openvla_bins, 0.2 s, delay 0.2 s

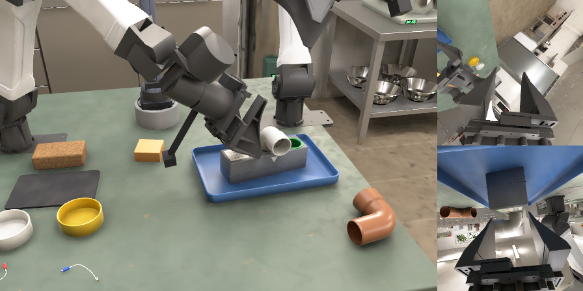R 52 -1 776, 77 35 53, -37 -44 82, 69. L 130 -157 578, -51 79 -33, 2 -38 -93, 51. Camera 478, 0 -85 -53

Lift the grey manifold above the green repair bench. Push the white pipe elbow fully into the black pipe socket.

117 113 112 128 129 128 233 128 128 128 128 128 128 172
